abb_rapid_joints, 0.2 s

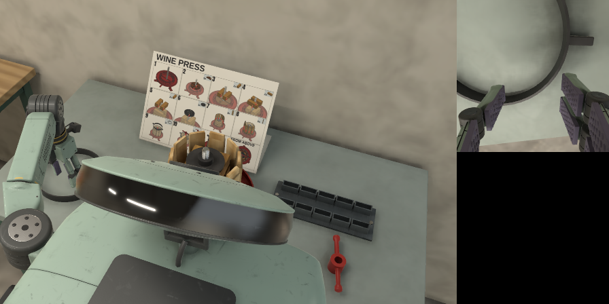R joints -100 98 88 77 82 94 31, 516 525 95, -1 0 -100, -15 -99 0, 58. Torso joints 618. Base. Camera -138 -124 1068, 67 18 -72, 32 -95 6
MoveAbsJ [-99.9,98.3,87.9,77.1,82.5,94.3,31.3], vmax, fine, tool0;
g_MoveTo 58.3;
Set_torso [618.5];
Set_base [0.0,0.0,0.0];

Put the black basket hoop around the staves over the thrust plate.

MoveAbsJ [-99.7,98.3,87.9,76.9,82.5,94.3,31.3], vmax, fine, tool0;
Set_base [12.2,24.5,-0.1];
